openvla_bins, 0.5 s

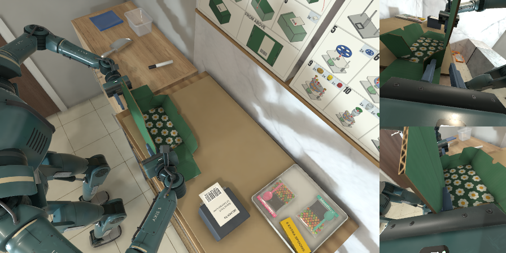R -143 73 816, -48 -49 73, 86 -41 30, 3. L -263 -93 946, 50 83 -25, -86 43 -27, 33. Base. Camera 815, 2 -53 -85

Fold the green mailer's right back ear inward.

128 128 128 128 128 128 0 143 150 115 128 128 128 79 128 128 128
